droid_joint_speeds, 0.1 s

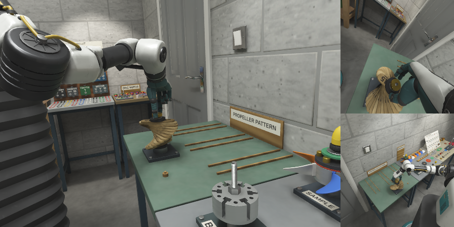R joints -8 49 116 61 -64 -18, 398 -338 153, 0 0 -100, 81 59 0, 47, tips 15 16 125, 24 79 126, 6 77 125, -10 40 66, -21 39 59. Torso joints 460. Base. Camera -148 -867 322, 74 63 -22, 64 -77 -7

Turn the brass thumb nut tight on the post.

[0.00, 0.00, 0.00, 0.00, 0.00, 0.00, 0.10, -0.001, -0.092, -0.007, -0.005, 0.053, -0.011, 0.000, 0.108, -0.008, -0.020, 0.229, 0.276, -0.020, 0.107, 0.252, 0.000, 0.000, 0.000, 0.00]
